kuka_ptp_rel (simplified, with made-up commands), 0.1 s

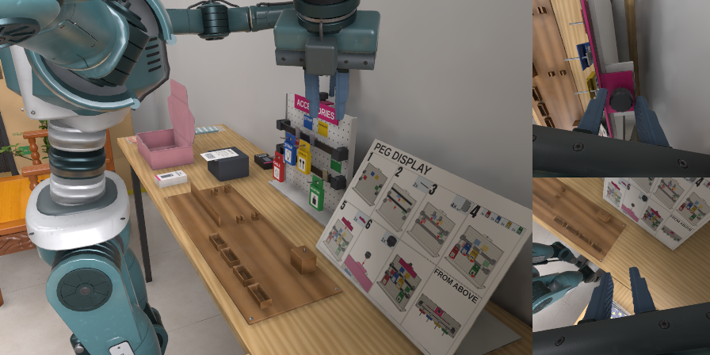R joints 55 112 -39 128 -57 75 -30, 306 -354 440, 25 33 -91, 79 -62 -1, 22. L joints 87 22 -80 48 83 -96 -79, 620 213 325, -1 -1 -100, 97 -25 -1, 36. Torso joints 500. Base. Camera 31 -830 574, 34 85 -39, 93 -37 0

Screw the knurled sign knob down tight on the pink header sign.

L: PTP_REL {A1 -0.22, A2 0.14, A3 0.44, A4 0.27, A5 -0.33, A6 0.01, A7 6.54}
L: GRIP(41.8)
